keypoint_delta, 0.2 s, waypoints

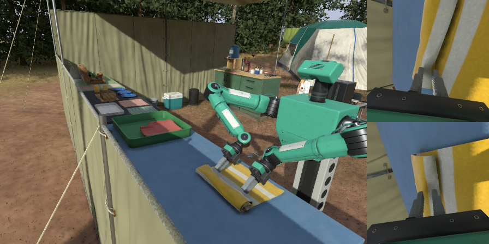R 201 619 1005, -67 61 -41, 53 79 31, 18. L 298 619 836, -68 61 -41, 52 80 30, 20. Base. Camera 670, 1 34 94, 100 -3 0

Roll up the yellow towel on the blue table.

R503479503503508501513514507 L502478501515515508504510503 B500500500
